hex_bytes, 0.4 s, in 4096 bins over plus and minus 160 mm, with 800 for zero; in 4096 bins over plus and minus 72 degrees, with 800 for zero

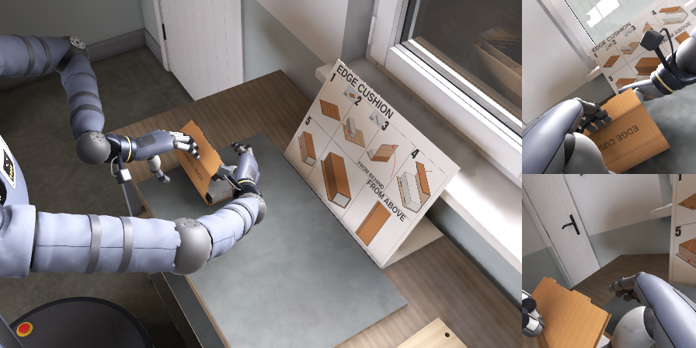R -96 1030 964, -64 48 59, 58 -20 79, 91, tips 17 -2 125, 21 103 125, 4 103 125, -12 104 122, -28 103 103. L -193 978 901, 40 90 15, -77 43 -48, 77, tips 15 -1 124, 21 -92 126, 4 -93 125, -13 -93 122, -27 -94 108. Camera 1091, 0 74 67, 100 0 0

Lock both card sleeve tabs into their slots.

8008008008008008000968008008008008008008008008008008008008008008007FF7598158648058102F980080080080080080080D810804800800800800800800
